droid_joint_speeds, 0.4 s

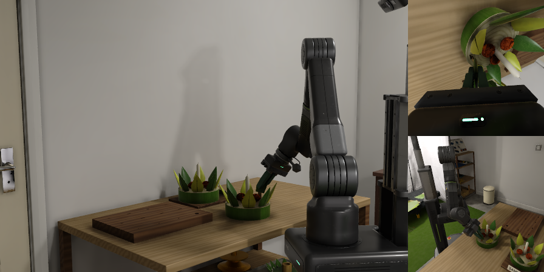R joints 96 43 104 -122 -42 94, 167 -501 96, 55 -17 -82, 73 57 37, 9. Torso joints 450. Base. Camera 536 1431 533, -8 -99 -13, -100 8 -1

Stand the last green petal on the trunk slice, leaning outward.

[-0.01, 0.04, 0.01, 0.05, 0.03, -0.05, 0.92, 0.000, 0.000, 0.000, 0.000]
